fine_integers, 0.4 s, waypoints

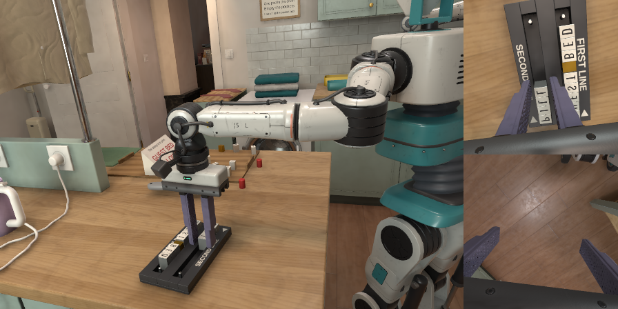R 374 -343 174, 0 0 -100, 0 100 0, 128. L 49 719 37, 0 0 -100, 77 64 0, 30. Base. Camera -518 904 433, 85 -41 -34, -46 -89 -8
37369,-34288,17404,-5,-31415,1,12800,4940,71912,3669,-13359,-28407,-27,2983,0,0,0

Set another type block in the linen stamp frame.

37372,-34291,17404,-8,-31413,2,12800,4971,71824,5163,-13320,-28449,-2,2984,14,42,4
